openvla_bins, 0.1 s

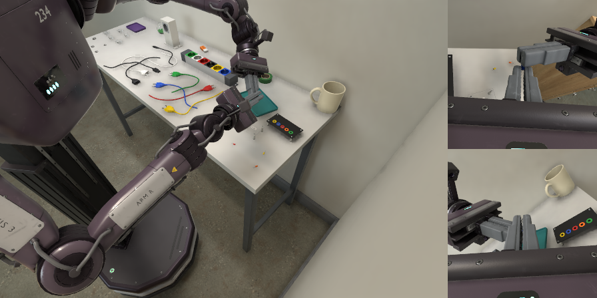R 98 -153 672, 67 -50 55, 55 83 7, 2. L 89 -161 698, 11 98 -15, -86 2 -51, 4. Camera 1416, -5 -64 -77

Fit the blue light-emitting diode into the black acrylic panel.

128 128 128 128 128 128 7 128 128 128 128 128 128 37
